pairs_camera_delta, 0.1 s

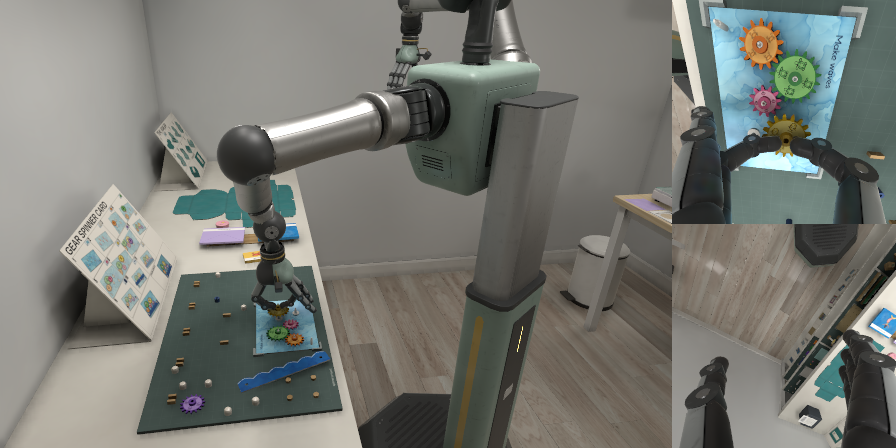R 261 -504 1686, -1 91 42, -72 28 -63, 126, tips 0 -75 145, 23 74 147, 0 74 147, -23 74 147. L -146 216 1176, 4 90 43, -99 10 -12, 8, tips 0 15 129, 23 -86 142, 0 -10 131, -23 -83 143. Base. Camera 744, 1 -91 -42

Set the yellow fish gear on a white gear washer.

R: position x=+0 y=+0 z=+0 rotation rx=+0.0 ry=+0.0 rz=+0.1 | L: position x=+0 y=+2 z=+1 rotation rx=+0.1 ry=+0.1 rz=-0.1 grip=-8 thumb thumb_x=+0 thumb_y=-4 thumb_z=-2 index index_x=+0 index_y=-5 index_z=-4 middle middle_x=+0 middle_y=+6 middle_z=-3 ring ring_x=+0 ring_y=+0 ring_z=+0 | base forward=+0 left=+0 turn_left=+0.0
